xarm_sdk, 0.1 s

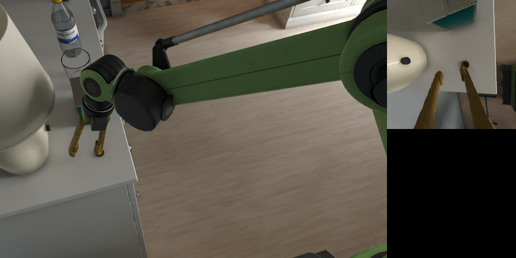R 592 593 909, 0 33 -94, 0 -94 -33, 45. Camera 58 525 1722, 52 -21 -83, -31 -95 5
arm.set_servo_cartesian([591.9, 593.5, 908.6, -160.7, -0.2, 0.1])
arm.set_gripper_position(401)

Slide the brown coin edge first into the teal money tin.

arm.set_servo_cartesian([595.3, 596.0, 904.6, -160.7, -0.2, 0.1])
